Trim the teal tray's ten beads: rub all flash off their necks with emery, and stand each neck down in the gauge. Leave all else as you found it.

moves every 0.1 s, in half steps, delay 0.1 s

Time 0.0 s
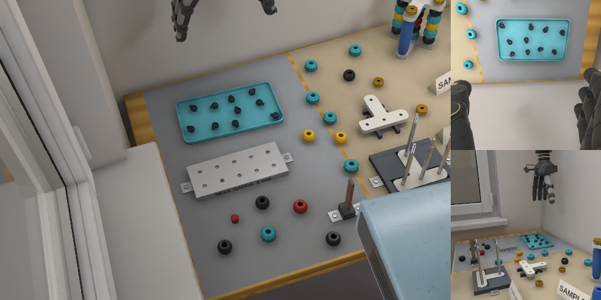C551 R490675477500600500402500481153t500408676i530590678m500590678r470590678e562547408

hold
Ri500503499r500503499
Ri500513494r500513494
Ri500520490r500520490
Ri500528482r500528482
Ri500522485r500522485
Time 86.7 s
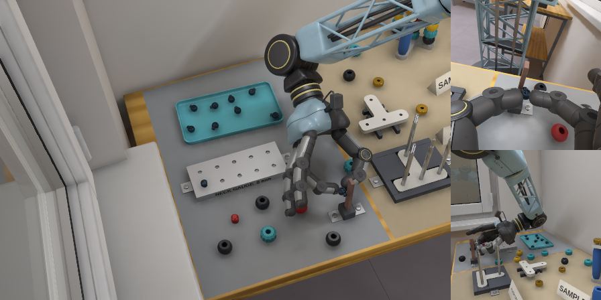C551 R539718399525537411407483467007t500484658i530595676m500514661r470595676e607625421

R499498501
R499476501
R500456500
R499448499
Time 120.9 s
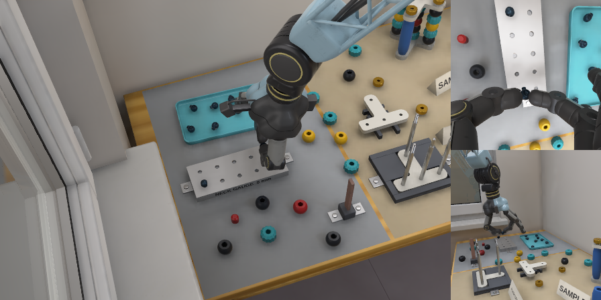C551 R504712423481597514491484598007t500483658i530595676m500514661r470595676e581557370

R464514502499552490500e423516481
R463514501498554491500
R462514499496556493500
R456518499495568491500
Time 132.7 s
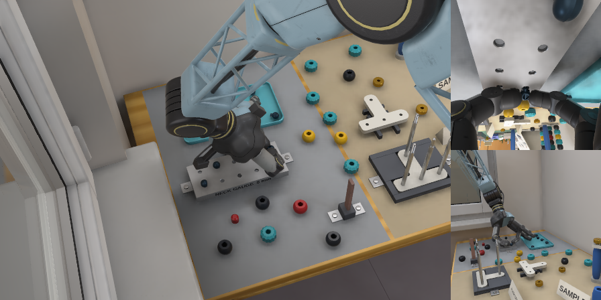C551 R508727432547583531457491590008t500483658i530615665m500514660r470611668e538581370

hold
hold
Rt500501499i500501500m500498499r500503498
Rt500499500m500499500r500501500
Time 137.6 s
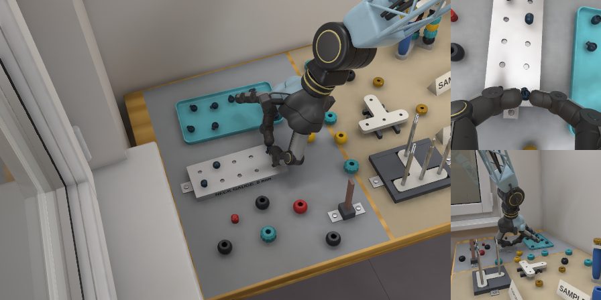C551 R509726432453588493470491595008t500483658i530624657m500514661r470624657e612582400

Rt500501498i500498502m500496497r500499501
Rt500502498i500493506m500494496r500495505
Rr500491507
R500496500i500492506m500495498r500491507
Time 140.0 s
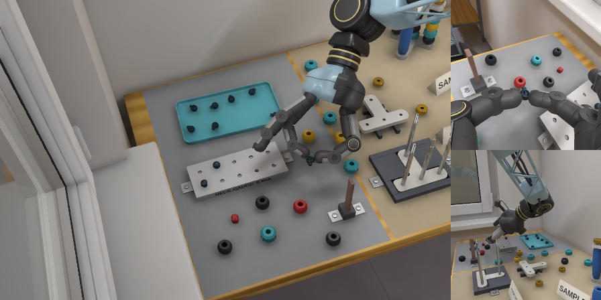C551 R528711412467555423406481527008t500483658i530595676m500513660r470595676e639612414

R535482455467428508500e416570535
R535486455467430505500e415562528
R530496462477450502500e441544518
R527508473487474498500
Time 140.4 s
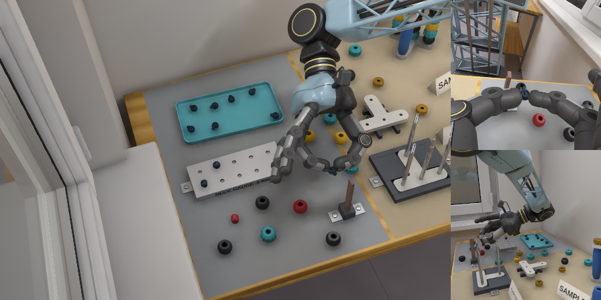C551 R536707401509534406405476482008t500483658i530595676m500513660r470595676e621627421

R519508485
R506504495497496500500
R499500499
hold
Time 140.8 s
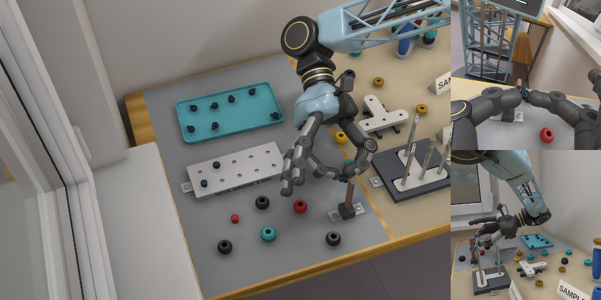C551 R539708399513532406405476478008t500483658i530595676m500513660r470595676e620628422

hold
hold
R503500497
R503502494501498501500
R506508495
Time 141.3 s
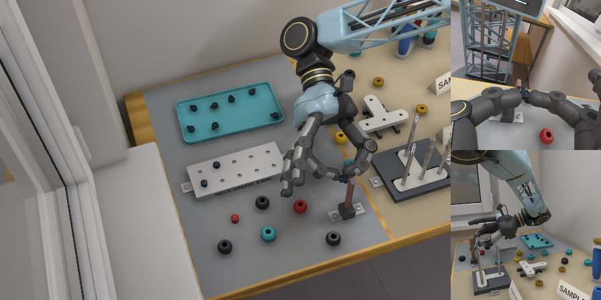C551 R539708399514532406405476478008t500483658i530595676m500513660r470595676e621628422

R504516496
R503528497
R503540497
R501546499
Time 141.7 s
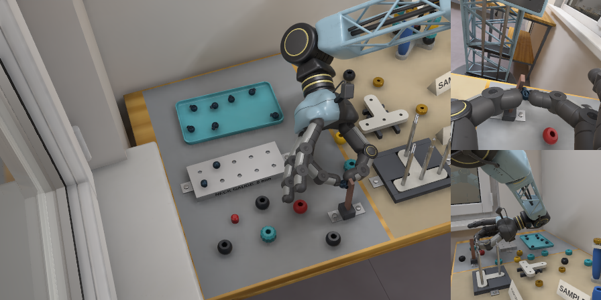C551 R539714398514532406406475477008t500483658i530595676m500514661r470595676e620631422

R503544500
R500534500
R497520503500500500500
R497498503
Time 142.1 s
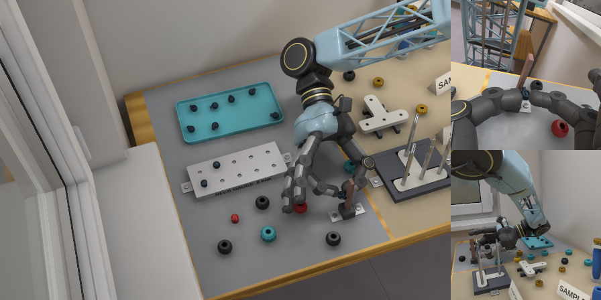C551 R539721399514532406406475478008t500483658i530595676m500514661r470595676e618636423

R499476501
R500456500
R500446500e515468492
R501452499
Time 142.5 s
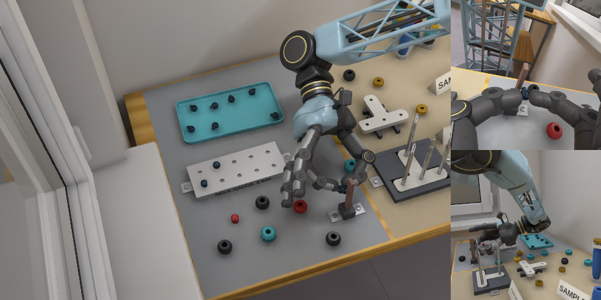C551 R539714399514532406406475477008t500483658i530595676m500514661r470595676e619633423

R504464499
R503488497
R503510497
R503530497
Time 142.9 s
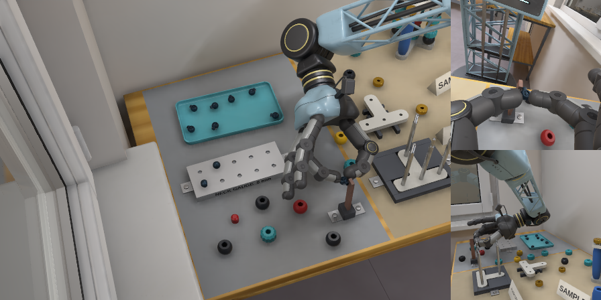C551 R539710398514532406406475477008t500483658i530595676m500514661r470595676e621629422

R503540497
R503546500
R503544500i500499501m500483490
R499536501
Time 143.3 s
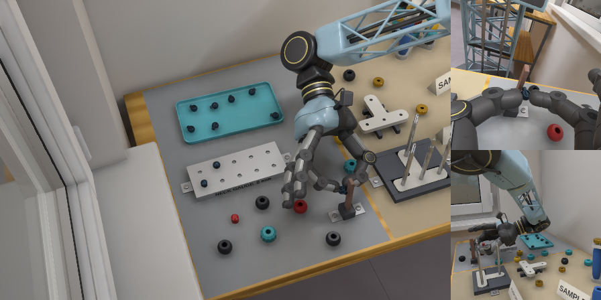C551 R539718398514532406406475478008t500484658i530595676m500514661r470595676e619635423

R497522503
R497498503
R499476501
R500456500
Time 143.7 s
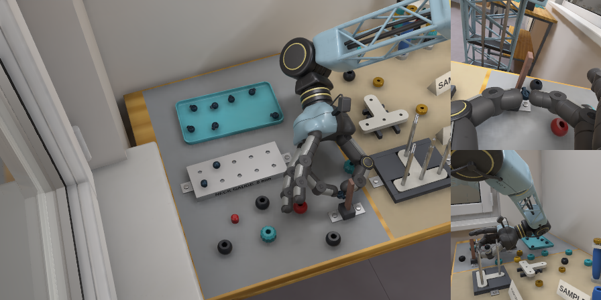C551 R539719399514532406406475478008t500483658i530594677m500514661r470595676e619635423

R500448500
R500454500
R499468501
R499482501
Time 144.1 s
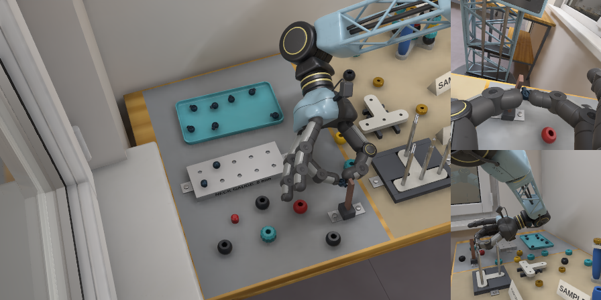C551 R539709399514532406406475477008t500483658i530594677m500514661r470595676e620628422

R498490504
Re504508502
hold
hold
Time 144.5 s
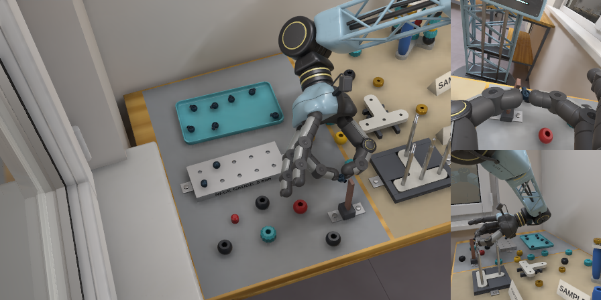C551 R539708399514532406406475477008t500483658i530594677m500514661r470595676e620628422

hold
R503500497498506504500
R506502495498512510500
R509508495
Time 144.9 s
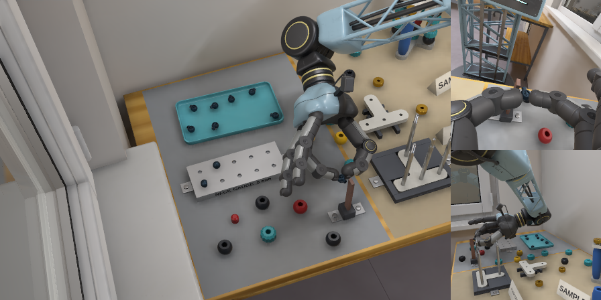C551 R539708399509532406406472482008t500483658i530594677m500514661r470595676e624629422

R507516496
R503530497
R501540499
R501546499500500500500
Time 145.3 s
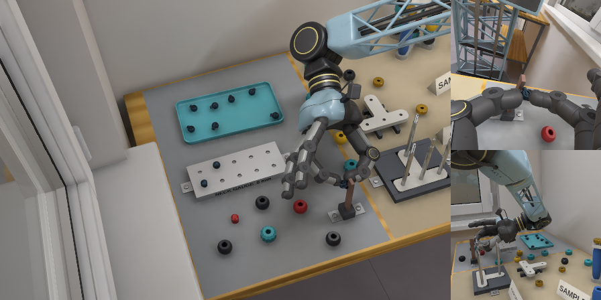C551 R540712398508531405406471483008t500484658i530594677m500514661r470595676e625631422

R501544499
R499534501
R497520503
R497498503
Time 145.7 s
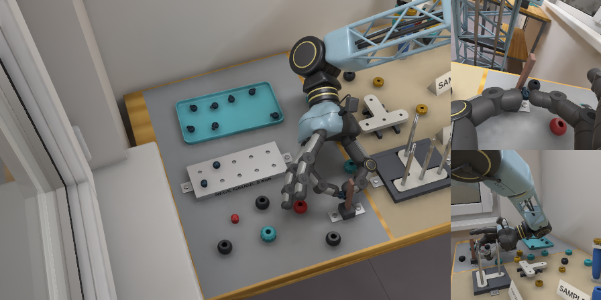C551 R539721399508531405406471483008t500483658i530594677m500514661r470595676e623637423

R499476501
R500456500
R500446500
R501450499
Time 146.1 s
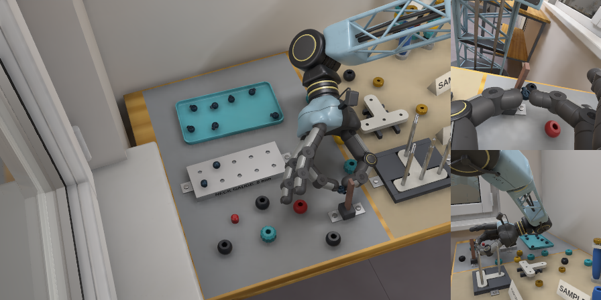C551 R539715399508532405406471483008t500483658i530594677m500514661r470595676e623634423

R503464497
R504488499
R504510499t500509496m500483489
R504530499
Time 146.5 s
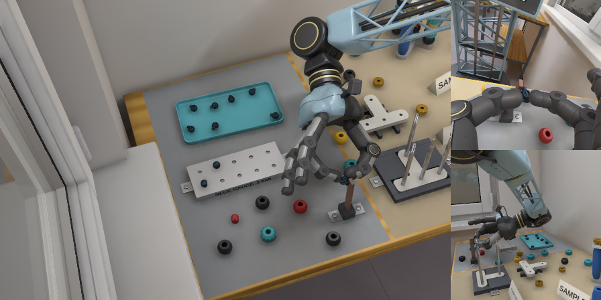C551 R540710399508532405406471483008t500483658i530594677m500514661r470595676e625629421

R503540500e501534507
R501546499e498536507
R501544499
R499536499
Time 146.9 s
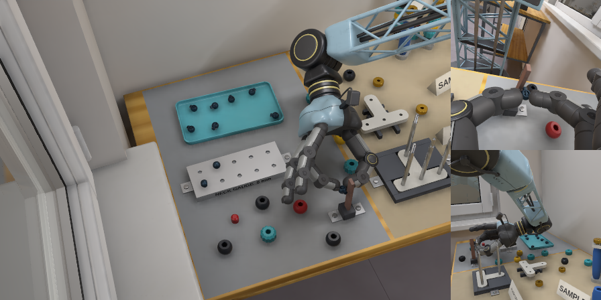C551 R540717399508531405406471483007t500483659i530594677m500514661r470595676e624634423

R497522500
R499500501
R499478501
R500456500
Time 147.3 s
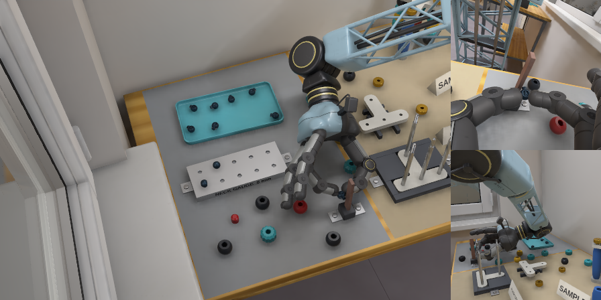C551 R539719399508531405406471483007t500483659i530594677m500513660r470595676e623636423

R500446500
R501450499
R501466499
R504488499
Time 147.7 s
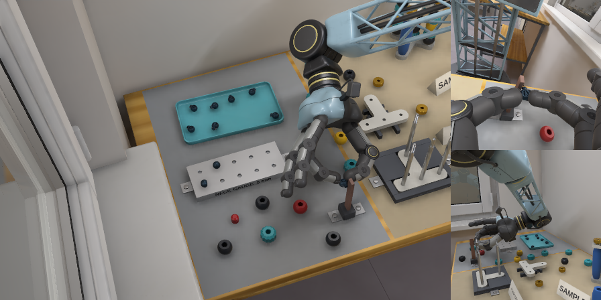C551 R539709399508532406406471483007t500483659i530594677m500513660r470595676e625629421

R504510499
R504530499
R503542497
R503546497
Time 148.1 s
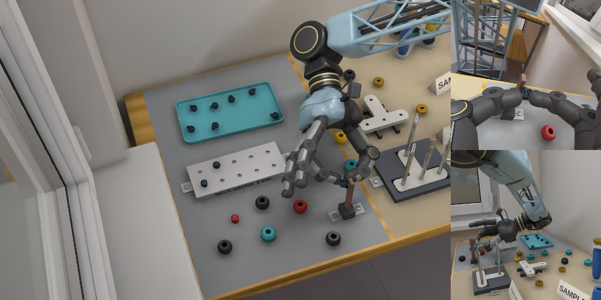C551 R540714399507531405406471483007t500483659i530594677m500514660r470595676e624632422

R503544497t500510493e503534506
R499536499e500532506
R497524500e493518504
R497500500
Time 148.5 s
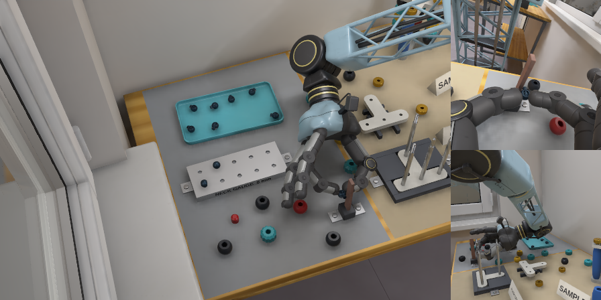C551 R539720399508531405406471483007t500483659i530594677m500513660r470595676e624637423

R499478501
R500456500m500484491
R500448500
R500452500
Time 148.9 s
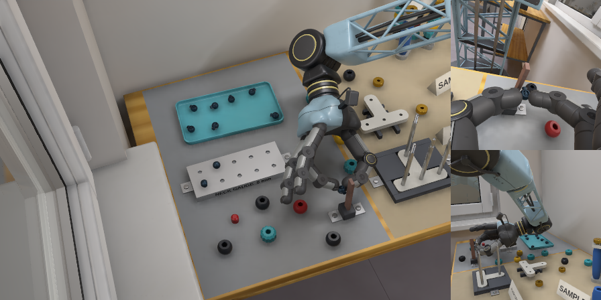C551 R539713399508532405406471483007t500483659i530594677m500513660r470595676e624632422

R500466500
R497482503
R497492503
hold
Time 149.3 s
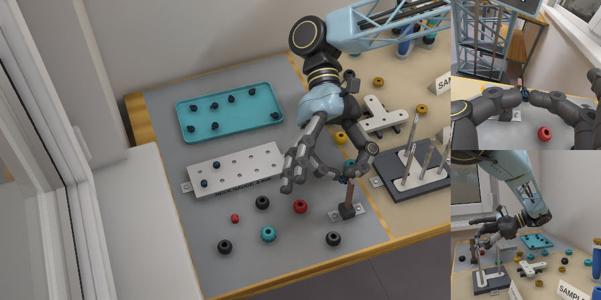C551 R539708399508532405406471483007t500483659i530594677m500513660r470595676e624629421

R500498500
hold
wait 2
R500500497506490495500
R502500496509482489500
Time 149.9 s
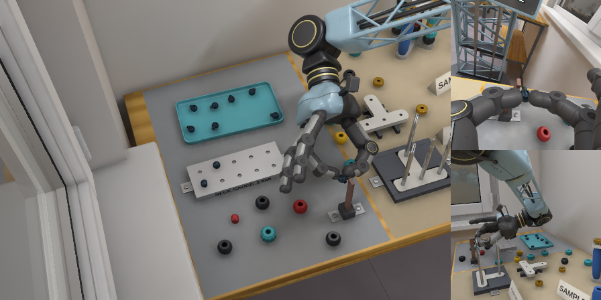C551 R539708399508532406406471482007t500483659i530594677m500513660r470595676e623628421

R502506496508486490500
R504516496
R506530497
R501540499
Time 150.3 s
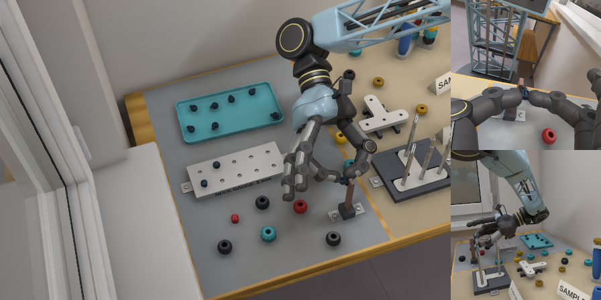C551 R539710399517535408406477474007t500483659i530594677m500514660r470595676e618628422

R503544500e498532507
R503542500e498534507
R499534501
R497522503
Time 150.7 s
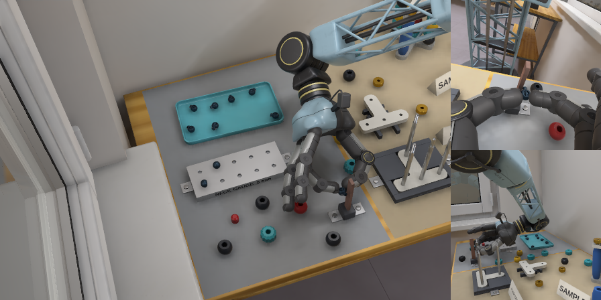C551 R539719399517535408406477474007t500483659i530594677m500514661r470595676e617634423

R497498503
R500476500
R500456500
R500446500
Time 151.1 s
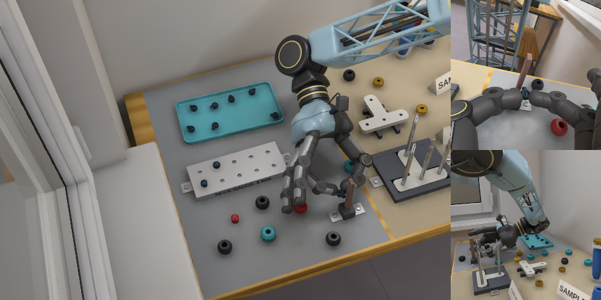C551 R539719399517535408406477474007t500483659i530594677m500514661r470595676e617633423

R500450500
R503464497
R503488497
R503510497
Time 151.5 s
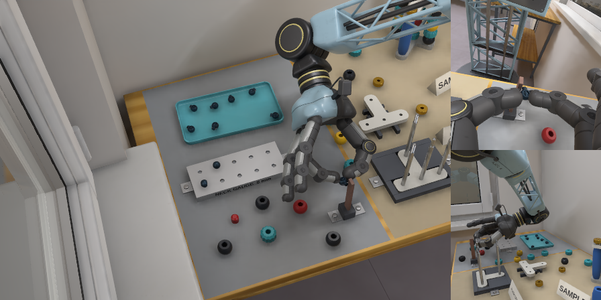C551 R539709399517536408406477473007t500483659i530594677m500514661r470595676e619626421

R503530500
R503540500
R503546500e497536508
R503544500
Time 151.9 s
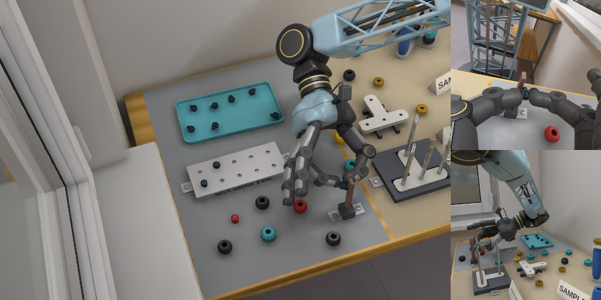C551 R539715399517535408406477474007t500483659i530594677m500514661r470595676e618631423

R499536501t500510493m500484492
R497522503
R497498503
R500476500
